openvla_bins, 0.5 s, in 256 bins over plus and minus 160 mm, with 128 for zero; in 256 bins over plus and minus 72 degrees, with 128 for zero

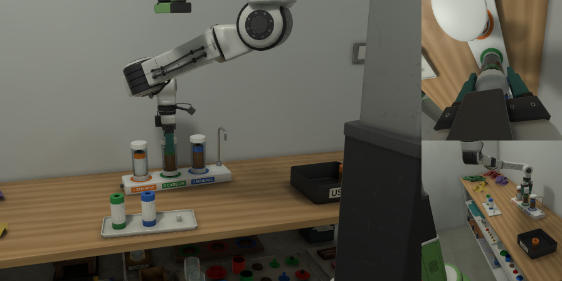R -154 20 1567, 1 96 28, -18 -27 94, 67. Base. Camera 613, -2 -96 -28

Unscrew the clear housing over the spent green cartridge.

128 128 128 130 229 157 181 128 128 128
